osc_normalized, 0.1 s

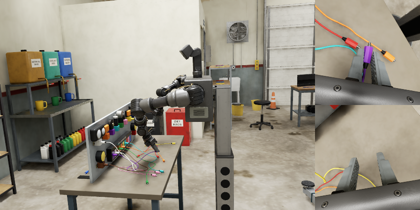R 455 -523 1004, 36 -21 -91, -49 -87 0, 33. L 377 -86 877, -43 -28 -86, -67 74 9, 15. Base. Camera 23 1906 1584, 16 -97 -17, -99 -15 -5

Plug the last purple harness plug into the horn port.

[0.000, 0.000, 0.000, 0.000, 0.000, 0.000, 0.40, 0.042, 0.026, 0.096, 0.093, -0.036, 0.220, 0.86, 0.000, 0.000, 0.000]
